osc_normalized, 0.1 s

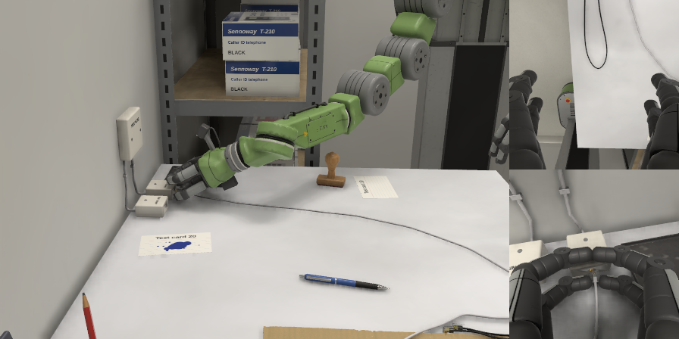R 461 -767 23, -17 -87 -47, -98 19 0, 0, tips 18 -8 130, 18 5 130, -18 12 131, -18 -10 131. L 628 -88 165, 0 0 -100, 0 -100 0, 126, tips 18 74 147, 18 -74 147, -18 -74 147, -18 74 147. Camera 1592 -513 494, -93 -7 -36, -7 100 0

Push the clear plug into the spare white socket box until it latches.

[0.000, -0.004, -0.002, -0.006, 0.000, 0.000, 1.00, 0.000, 0.000, 0.000, 0.000, 0.000, 0.000, 0.000, 0.000, 0.000, 0.000, 0.000, 0.000, 0.000, 0.000, 0.000, 0.000, 0.000, 0.000, -1.00, 0.000, 0.000, 0.000, 0.000, 0.000, 0.000, 0.000, 0.000, 0.000, 0.000, 0.000, 0.000]
